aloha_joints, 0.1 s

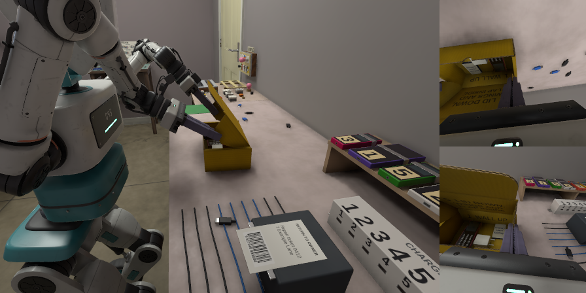R joints 150 3 -117 128 -106 70 130, 454 -12 121, 86 -2 -51, -3 -100 -2, 2. L joints 140 54 -112 131 85 -75 78, 465 203 127, 64 0 -77, -1 100 -2, 2. Torso joints 247. Camera 405 -637 405, 8 89 -46, 100 -10 -1
[2.439, 0.946, -1.959, 2.290, 1.480, -1.314, 1.359, 0.02, 2.611, 0.044, -2.040, 2.229, -1.852, 1.216, 2.268, 0.02, 0.247]

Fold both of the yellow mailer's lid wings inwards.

[2.439, 0.944, -1.957, 2.287, 1.483, -1.316, 1.356, 0.16, 2.610, 0.045, -2.039, 2.226, -1.849, 1.215, 2.268, 0.00, 0.247]
